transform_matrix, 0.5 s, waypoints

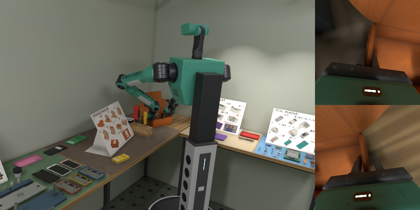R 626 -83 33, 47 16 -87, 31 -95 -1, 34. L 550 132 22, 45 15 -88, 31 -95 0, 14. Base. Camera -1492 965 801, 88 -40 -26, -39 -92 7
right matrix: 0.825 0.310 0.473 0.626 0.265 -0.951 0.162 -0.083 0.500 -0.008 -0.866 0.033; gripper: 0.034
left matrix: 0.836 0.315 0.449 0.550 0.278 -0.949 0.147 0.132 0.472 0.002 -0.882 0.022; gripper: 0.014
base: 0.000 0.000 0.000

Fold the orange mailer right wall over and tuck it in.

right matrix: 0.825 0.310 0.472 0.625 0.264 -0.951 0.162 -0.083 0.499 -0.009 -0.867 0.071
left matrix: 0.827 0.307 0.472 0.552 0.267 -0.952 0.150 0.130 0.495 0.002 -0.869 0.033; gripper: 0.036
